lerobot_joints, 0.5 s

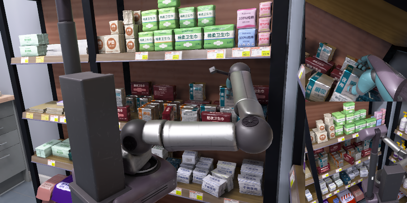R joints 66 83 111 98 -80 41 15, 629 9 1071, 35 43 -83, 80 32 50, 69, tips 15 5 125, 21 90 125, 4 88 125, -13 87 121, -27 85 110. Torso joints 607. Base. Camera -391 -607 1330, 64 73 -25, 74 -67 -7
{"j1.pos": 66.0, "j2.pos": 82.9, "j3.pos": 111.2, "j4.pos": 98.0, "j5.pos": -79.7, "j6.pos": 41.0, "j7.pos": 14.7, "grip.pos": 72, "thumb_x.pos": 15.0, "thumb_y.pos": 4.7, "thumb_z.pos": 124.5, "index_x.pos": 20.8, "index_y.pos": 90.4, "index_z.pos": 125.5, "middle_x.pos": 3.9, "middle_y.pos": 87.9, "middle_z.pos": 125.2, "ring_x.pos": -12.6, "ring_y.pos": 87.5, "ring_z.pos": 121.5, "little_x.pos": -26.8, "little_y.pos": 85.0, "little_z.pos": 110.3, "t1.pos": 606.9, "forward.pos": 0.0, "left.pos": 0.0, "turn_left.pos": 0.0}

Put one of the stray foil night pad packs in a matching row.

{"j1.pos": 66.0, "j2.pos": 83.9, "j3.pos": 110.4, "j4.pos": 98.4, "j5.pos": -80.7, "j6.pos": 41.6, "j7.pos": 14.8, "grip.pos": 61, "thumb_x.pos": 15.0, "thumb_y.pos": 11.6, "thumb_z.pos": 124.5, "index_x.pos": 20.7, "index_y.pos": 83.8, "index_z.pos": 125.4, "middle_x.pos": 3.9, "middle_y.pos": 82.0, "middle_z.pos": 125.5, "ring_x.pos": -12.5, "ring_y.pos": 81.4, "ring_z.pos": 121.5, "little_x.pos": -27.8, "little_y.pos": 84.7, "little_z.pos": 109.4, "t1.pos": 607.1, "forward.pos": 0.0, "left.pos": -0.1, "turn_left.pos": 0.0}
